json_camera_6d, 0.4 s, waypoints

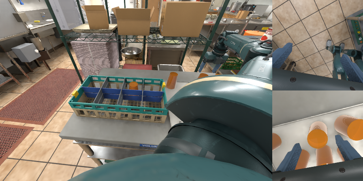R 472 -134 691, 0 66 75, 100 6 -6, 78. L -550 289 66, 0 74 67, 71 -47 52, 110. Base. Head -45 42. Camera 516, 0 -74 -67
{"right": {"position": [0.472, -0.134, 0.691], "rotation": [0.087, -0.744, 0.662, 0.996, 0.064, -0.060], "gripper": 0.078}, "left": {"position": [-0.550, 0.289, 0.066], "rotation": [-0.705, -0.474, 0.527, 0.709, -0.472, 0.524], "gripper": 0.110}, "base": [0.000, 0.000, 0.000], "head": [-0.781, 0.732]}

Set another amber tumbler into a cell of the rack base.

{"right": {"position": [0.470, -0.119, 0.706], "rotation": [0.095, -0.745, 0.661, 0.995, 0.062, -0.073], "gripper": 0.078}, "left": {"position": [-0.550, 0.289, 0.066], "rotation": [-0.705, -0.474, 0.527, 0.709, -0.472, 0.524], "gripper": 0.110}, "base": [0.000, 0.000, 0.000], "head": [-0.781, 0.732]}
